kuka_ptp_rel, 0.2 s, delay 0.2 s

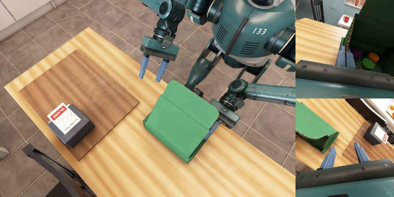R joints 118 41 -88 107 -99 79 15, 525 -123 214, 66 14 -74, 63 -63 45, 52. L joints 122 30 -132 130 -164 80 126, 529 129 95, 98 1 -21, 1 -100 3, 2. Torso joints 252. Base. Camera 786 123 741, -32 -33 -89, -66 75 -4

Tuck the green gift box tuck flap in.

R: PTP_REL {A1 1.44, A2 -5.20, A3 -1.24, A4 -8.21, A5 3.73, A6 2.10, A7 -10.66}
L: PTP_REL {A1 -0.11, A2 -0.02, A3 -0.06, A4 0.00, A5 -0.13, A6 0.06, A7 0.08}
L: GRIP(0.3)
